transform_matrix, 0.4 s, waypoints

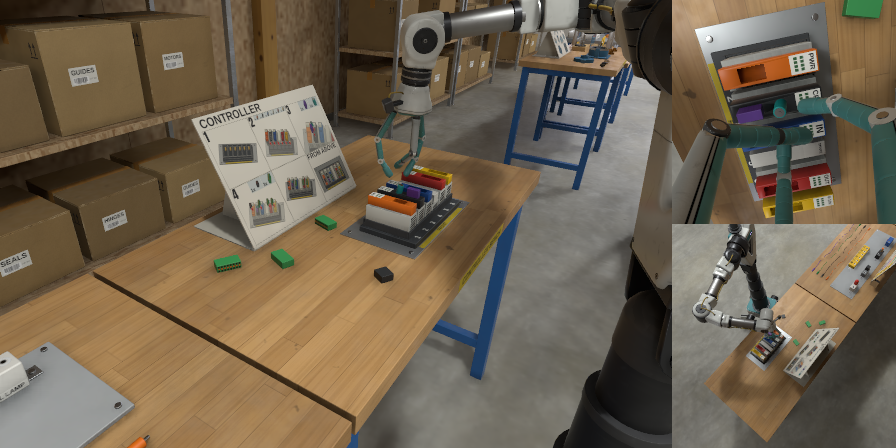R 374 -488 997, 7 -3 -100, 49 -87 6, 33, tips 0 24 184, 19 11 200, -20 12 200. Base. Camera 288 504 1398, 20 -86 -48, -97 -24 2
matrix: 0.871 0.486 0.068 0.374 0.489 -0.872 -0.027 -0.488 0.046 0.056 -0.997 0.997; gripper: 0.033; thumb: 0.000 0.024 0.184; index: 0.019 0.011 0.200; middle: -0.020 0.012 0.200
base: 0.000 0.000 0.000

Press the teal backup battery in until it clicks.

matrix: 0.905 0.425 -0.002 0.375 0.425 -0.905 -0.002 -0.488 -0.003 0.001 -1.000 0.991; gripper: 0.034; index: 0.019 0.011 0.199; middle: -0.019 0.011 0.199
base: 0.000 0.001 0.000
